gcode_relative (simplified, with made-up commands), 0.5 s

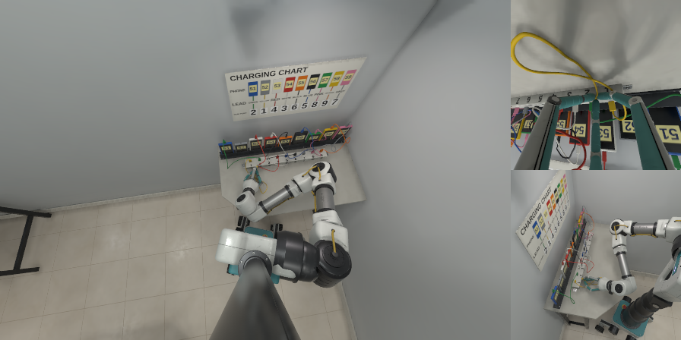R 424 87 42, 80 0 -61, 30 87 40, 4, tips 0 -8 200, 8 4 200, -7 4 200. Base. Camera 37 7 1078, 35 7 -93, 20 -98 0

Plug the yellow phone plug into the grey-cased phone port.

G91 G1 X0.0 Y0.0 Z0.0 A0.0 B0.0 C0.0 S0.0
M100 (thumb) 0.0 3.3 -0.1
M100 (index) -3.4 -1.7 -0.6
M100 (middle) 0.0 0.8 -0.8
